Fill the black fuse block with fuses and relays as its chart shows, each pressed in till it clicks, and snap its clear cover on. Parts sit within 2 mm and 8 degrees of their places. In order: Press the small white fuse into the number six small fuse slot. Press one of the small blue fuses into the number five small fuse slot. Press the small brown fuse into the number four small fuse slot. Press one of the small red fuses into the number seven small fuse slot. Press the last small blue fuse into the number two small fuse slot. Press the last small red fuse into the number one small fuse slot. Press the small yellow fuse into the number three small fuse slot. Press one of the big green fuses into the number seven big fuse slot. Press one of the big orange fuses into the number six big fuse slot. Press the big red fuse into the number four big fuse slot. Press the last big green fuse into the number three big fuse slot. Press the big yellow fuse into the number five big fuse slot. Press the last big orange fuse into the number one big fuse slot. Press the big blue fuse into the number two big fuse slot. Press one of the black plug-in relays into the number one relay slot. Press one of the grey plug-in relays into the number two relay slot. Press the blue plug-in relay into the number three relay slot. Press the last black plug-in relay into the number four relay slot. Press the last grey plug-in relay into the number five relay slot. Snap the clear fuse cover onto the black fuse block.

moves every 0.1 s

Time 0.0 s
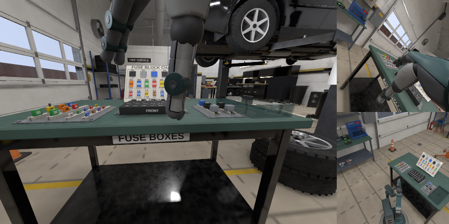C514 R494496283460588527433452556096t515488623i521606624m504606625e566545233 E518514

hold
R500499500
R500497500e500497500
R500493500e501493500
R500490500e501489499
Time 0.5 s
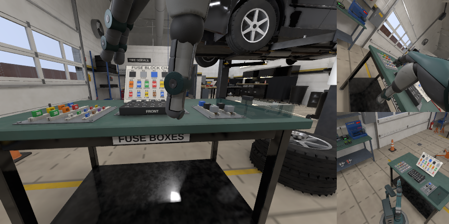C514 R494496283460588527433452556096t515488623i521606624m504606625e566545233 E518514

R500487500e501487499
R500484500e501483500
R500480500e500480500
R500478500e499478501
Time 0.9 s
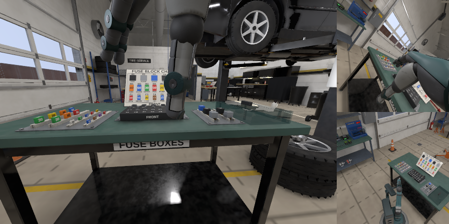C514 R494495283460588527433452556096t515488623i521606624m504606625e566545233 E518514

R500475500e496478503
R500474500e494478505
R500476500e495478504
R501478500e499479501
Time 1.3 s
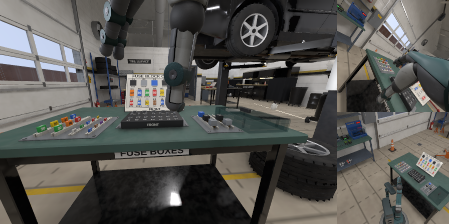C514 R494494283460588527433452556096t515488623i521606624m504606625e564544235 E518514

R500480500e501479499
R500480500e501479499
R500479500e500479500
R500478500e499479500
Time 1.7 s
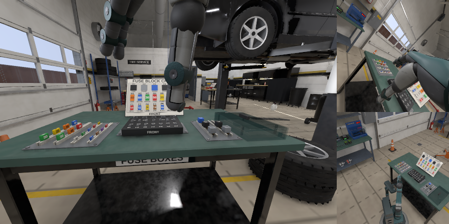C514 R494494283460588527433452556096t515488623i521606624m504606625e564544235 E518514

R500480500e501479499
R500479500e500479500
R500479500e501479499
R500478500e500478500
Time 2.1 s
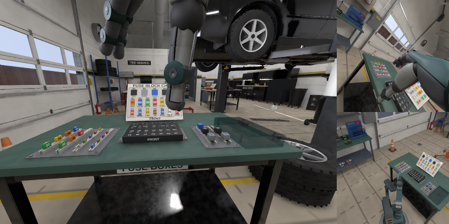C514 R494494283460588527433452556096t515488623i521606624m504606625e564544234 E518514

R501479500e501479499
R500480500e501479499
R500479500e499479501
R500478500e499479501
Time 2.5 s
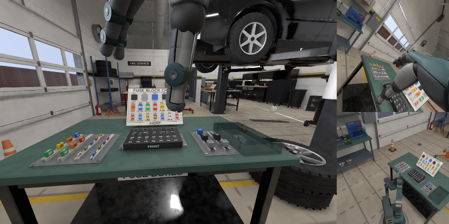C514 R494494283460588527433452556096t515488623i521606624m504606625e564544235 E518514

R500479500e501479500
R500480500e502479499
R500480500e502479499
R500478500e500479500
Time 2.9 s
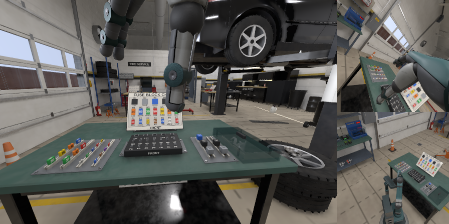C514 R494494283460588527433452556096t515488623i521606624m504606625e564544234 E518514

R500478500e500479500
R500478500e499479500
R500479500e501479499
R500479500e501478499
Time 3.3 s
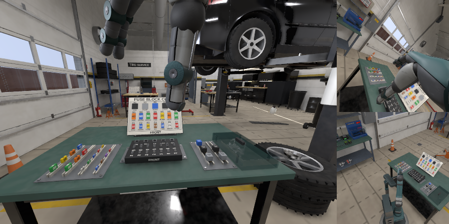C514 R494494283460588527433452556096t515488623i521606624m504606625e564544234 E518514

R500478500e500479500
R500478500e499479501
R500480500e501479499
R500479500e500479500
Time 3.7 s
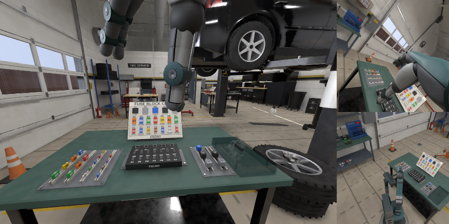C514 R494494283460588527433452556096t515488623i521606624m504606625e564544234 E518514

R501478500e500479500
R500480500e501479499
R500480500e501479499
R500479500e501479500
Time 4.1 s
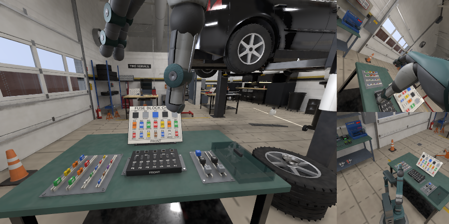C514 R494494283460588527433452556096t515488623i521606624m504606625e564544234 E518514

R500478500e500479500
R501478500e499479500
R500479500e500479500
R500480500e501479499
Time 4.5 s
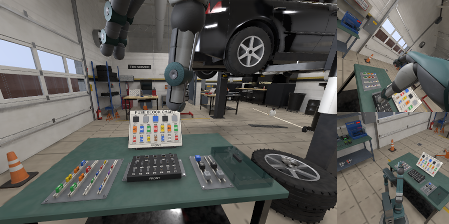C514 R494494283460588527433452556096t515488623i521606624m504606625e564543234 E518514

R500481500e503480497
R500484500e507480495
R500488500e506484495
R501491500e503490498
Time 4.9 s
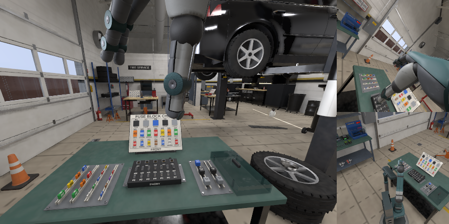C514 R494496283460588527433452556096t515488623i521606624m504606625e566545233 E518514

R500494500e500495500
hold
hold
hold
Rm500498500
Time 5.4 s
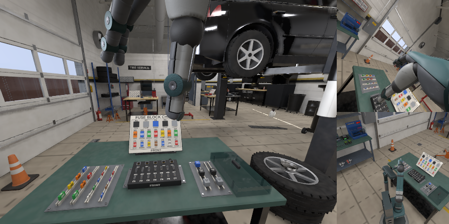C514 R494496283460588527433452556096t515488623i521606624m504606625e567545233 E518514

Ri498500500m500481499
Ri496500500m500456485
Ri495500500m501445462
Rm502460457
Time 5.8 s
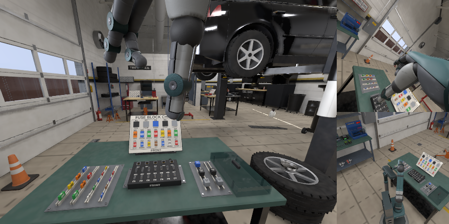C514 R494496283460588527433452556076t515488623i517605624m505552599e566545233 E518514

Ri498500500m502483469
Rm501496487
Rm500499493
hold
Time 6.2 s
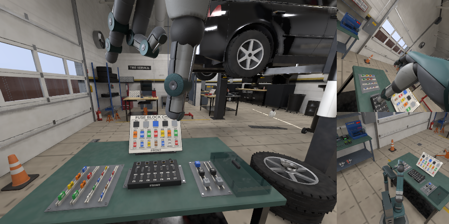C514 R494496283460588527433452556072t515488623i516605624m506544576e566545233 E518514

R500499500m500500497
R500496500e499496500
R500492500e500492500
R500488500e501488499
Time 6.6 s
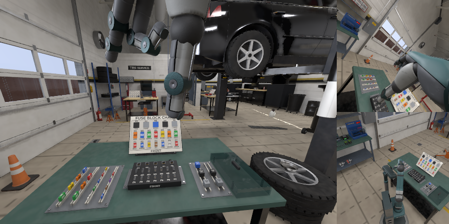C514 R494496283460588527433452556072t515488623i516605624m506544574e566545233 E518514

R500485500e501485499
R500481500e500481500
R501478500e498479501
R500475500e495478504
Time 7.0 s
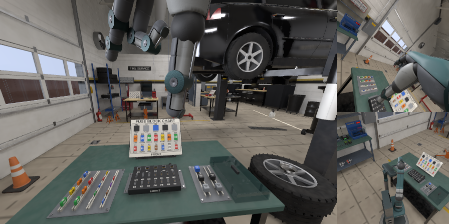C514 R494495283460588527433452556072t515488623i516605624m506544574e566546233 E518514

R500474500e494478505
R500476500e496478503
R500479500e500479500
R500480500e501479499
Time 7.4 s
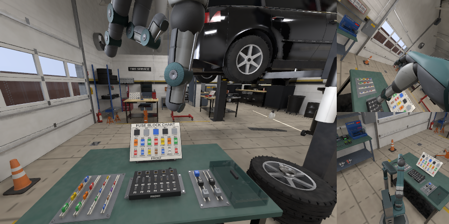C514 R494494283460588527433452556072t515488623i516605624m506544574e564545234 E518514

R500479500e501479500
R500478500e500479500
R500478500e499479501
R500479500e500479500
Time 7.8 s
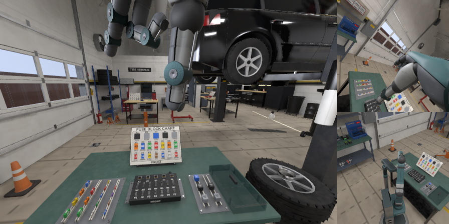C514 R494494283460588527433452556072t515488623i516605624m506544574e564545235 E518514

R500480500e502479498
R501479500e501479499
R501479500e500479500
R500480500e501480499
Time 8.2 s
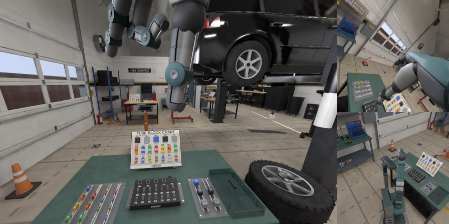C514 R494494283460588527433452556072t515488623i516605624m506544574e564545234 E518514

R500479500e500479500
R500478500e500479500
R500478500e499478501
R500479500e500479500
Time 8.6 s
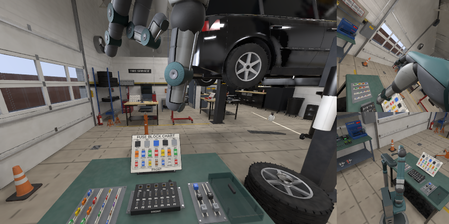C514 R494494283460588527433452556072t515488623i516605624m506544574e564545234 E518514

R500480500e501480499
R500479500e500479500
R500480500e501479499
R500479500e501479499
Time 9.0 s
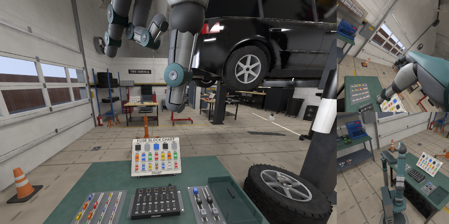C514 R494494283460588527433452556072t515488623i516605624m506544574e564545234 E518514

R501479500e501479500
R500479500e500479500
R500478500e499479501
R500479500e500479500
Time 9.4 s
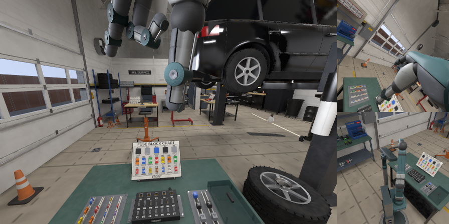C514 R494494283460588527433452556072t515488623i516606624m506544574e564545234 E518514

R500480500e501479499
R500479500e500479500
R500479500e500479500
R500479500e501479500
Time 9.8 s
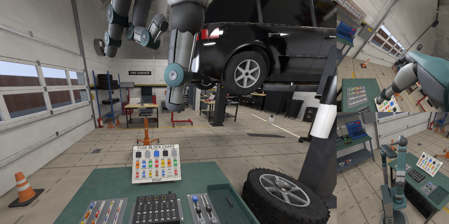C514 R494494283460588527433452556072t515488623i516605624m506544574e564545234 E518514

R500480500e502479498
R501482500e505480496
R501485500e507482495
R500489500e504487497
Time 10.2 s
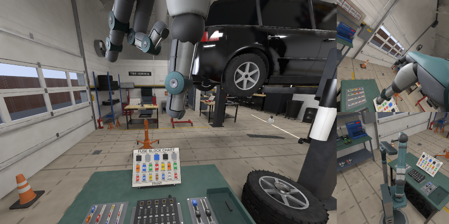C514 R494496283460588527433452556072t515488623i516606624m506544574e566546233 E518514

R500493500e501493499
hold
hold
hold
B500500501
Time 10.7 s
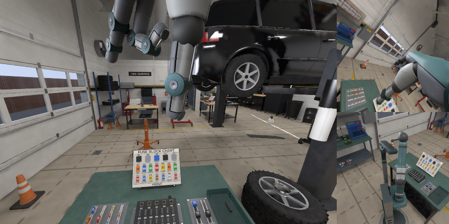C514 R494496283460588527433452556072t515488623i516606624m506544574e566545233 E518514

B500500505
B501500511
B501500517
B502500523
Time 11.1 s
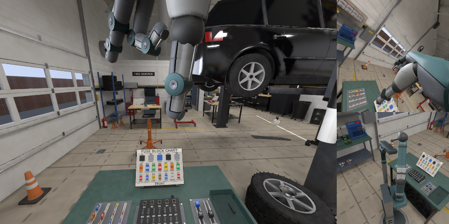C514 R494496283460588527433452556072t515488623i516606624m506544574e566545232 E518514

B502500529
B503500534
B503500539
B503500544
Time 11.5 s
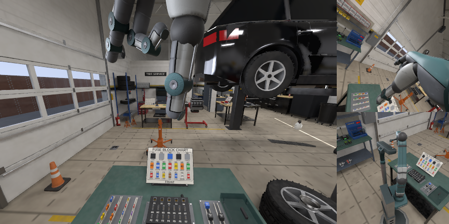C514 R494496283460588527433452556072t515488623i516606624m506544574e566545232 E518514

B503500549
R499500499 B504500554
B504500558
B504500562
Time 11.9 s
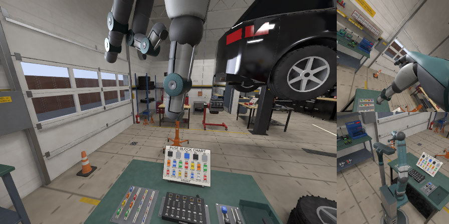C514 R494496283460588527433452556072t515488623i516606624m506544574e566545232 E518514

B505500566
B505500570
B505500574
B506500576
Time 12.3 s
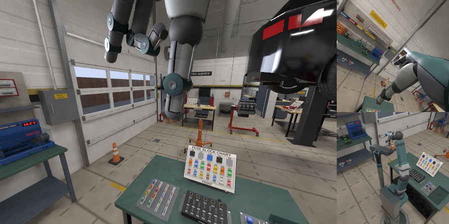C514 R494496283460588527433452556072t515488623i516606624m506544574e566545232 E518514

B506500579
B506500582
B506500584
B506500585
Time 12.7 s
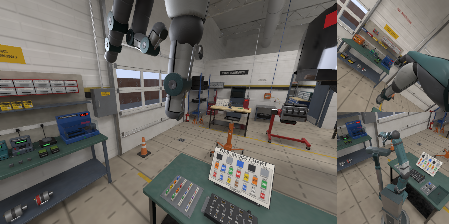C514 R494496283460588527433452556072t515488623i516606624m506544574e566545232 E518514

B506500587
B507501588
B507500589
B506500588
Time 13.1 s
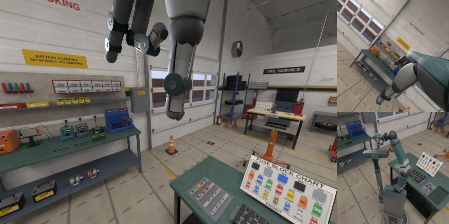C514 R494496283460588527433452556072t515488623i516606624m506544574e566545232 E518514

B506500587
B507500587
B507500587
B506500585
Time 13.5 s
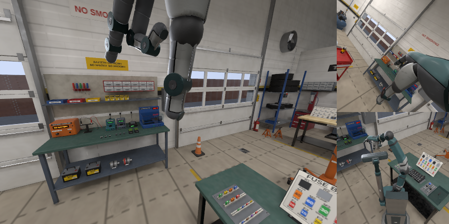C514 R494496283460588527433452556072t515488623i516606624m506544574e566545232 E518514

B506500584
B506500581
B506500578
B506500575
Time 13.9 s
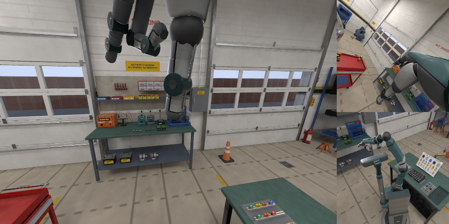C514 R494496283460588527433452556072t515488623i516606624m506544574e566545232 E518514

B505500572
B505500568
B505500563
B505500560
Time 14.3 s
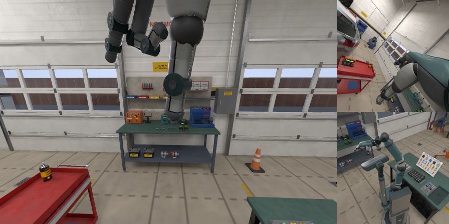C514 R494496283460588527433452556072t515488623i516606624m506544574e566545232 E518514

B504500556
B504500550
B504500545
B503500540
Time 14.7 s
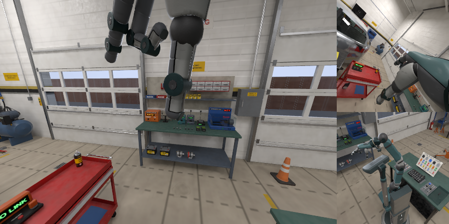C514 R494496283460588527433452556072t515488623i516606624m506544574e566545232 E518514

B503500535
B502500529
B502500523
B501500518
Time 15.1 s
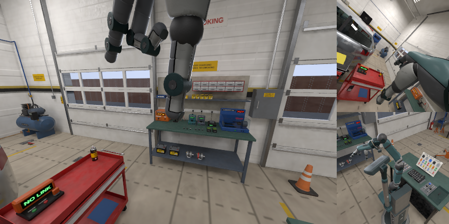C514 R494496283460588527433452556072t515488623i516606624m506544574e566545233 E518514

R501500500 B501500512
B501500506
B503500501
B509500500
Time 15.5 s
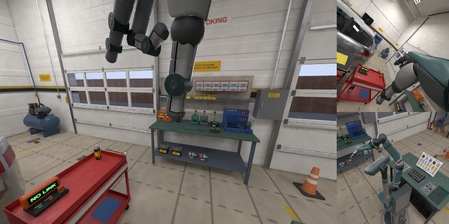C514 R494496283460588527433452556072t515488623i516606624m506544574e566545233 E518514

B518500500
B529500501
B538500502
B547500502
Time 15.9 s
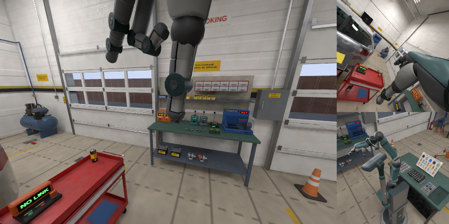C514 R494496283460588527433452556072t515488623i516606624m506544574e566545231 E518514

B553500502
B560500501
B564500501
B568500501
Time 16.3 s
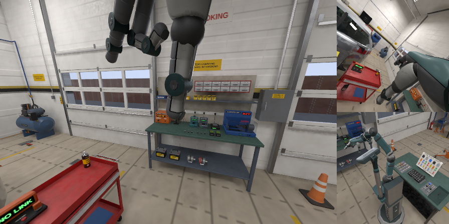C514 R494496283460588527433452556072t515488623i516606624m506544574e565545229 E518514

B569500500
B570500500
B569500500
B566500500
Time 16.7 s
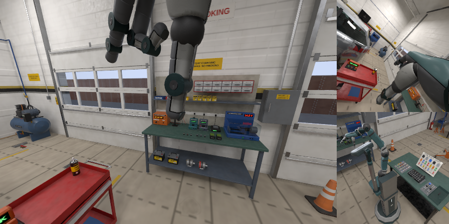C514 R494496283460588527433452556072t515488623i516606624m506544574e565545229 E518514

B561500500
B556500500
B550500500
B541500500
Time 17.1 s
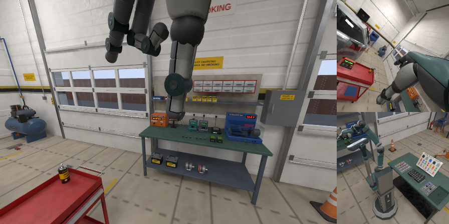C514 R494496283460588527433452556072t515488623i516606624m506544574e566545230 E518514

B532500500
B523500500
B514500499
hold
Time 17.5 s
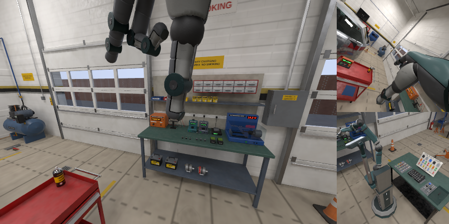C514 R494496283460588527433452556072t515488623i516606624m506544574e566545232 E518514

hold
hold
hold
hold
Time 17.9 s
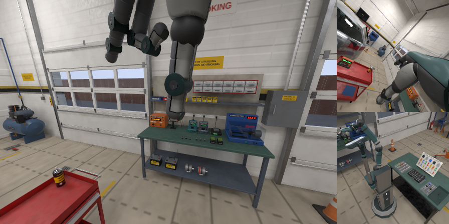C514 R494496283460588527433452556072t515488623i516606624m506544574e566545233 E518514

hold
hold
hold
hold
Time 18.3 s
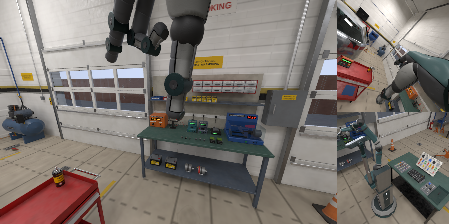C514 R494496283460588527433452556072t515488623i516606624m506544574e566545233 E518514

hold
E491503
E472509
E444517
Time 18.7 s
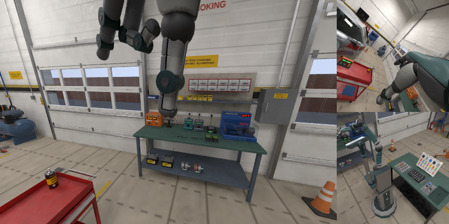C515 R491495282459588524429452552072t515488623i516606624m506544574e566544237 E514515

E415525
E388533
E365540
E347546
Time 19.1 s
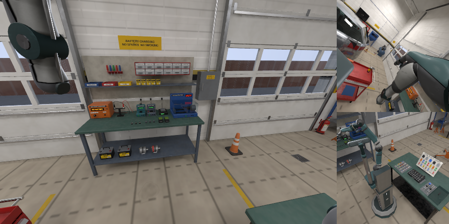C523 R467492271452588503413452514072t515488623i516606624m506544574e555541265 E487523

E335550
E330551
E331551
E340548
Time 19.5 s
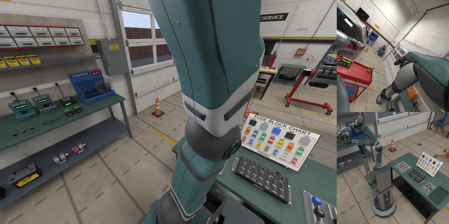C535 R448488239462588470426452453072t515488623i516606624m506544574e517537292 E445536

E355544
E375537
E401530
E431521
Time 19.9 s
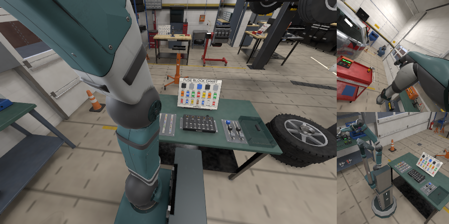C544 R451485212482588455459452422072t515488623i516606624m506544574e484534293 E415545

hold
hold
hold
hold
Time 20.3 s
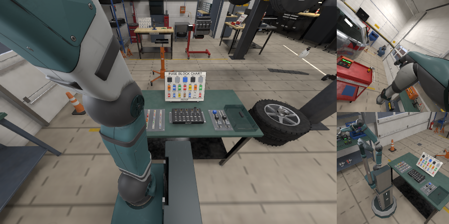C546 R453484207487588454467452419072t515488623i516606624m506544574e478533291 E410547

hold
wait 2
R489504495501503500500t500508502i500493502
R477508490501507500500t500512501i500489501
R464513485502511499500t500512501i500488501
